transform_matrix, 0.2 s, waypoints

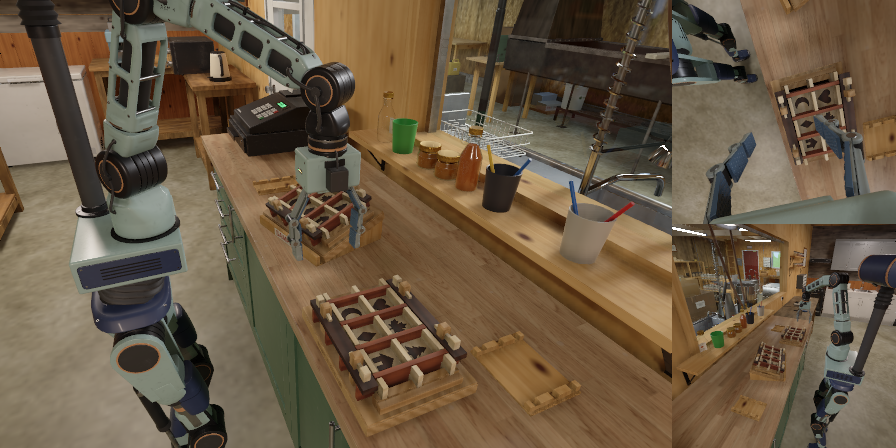R 339 -351 244, 0 0 -100, 100 -1 0, 100. Base. Camera 85 -947 650, 36 79 -49, 91 -41 2
matrix: 0.008 1.000 0.001 0.339 1.000 -0.008 0.002 -0.351 0.002 0.001 -1.000 0.244; gripper: 0.100
base: 0.000 0.000 0.000

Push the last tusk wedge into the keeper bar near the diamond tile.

matrix: 0.007 1.000 -0.004 0.338 1.000 -0.007 0.003 -0.358 0.003 -0.004 -1.000 0.241
base: 0.000 0.001 0.000
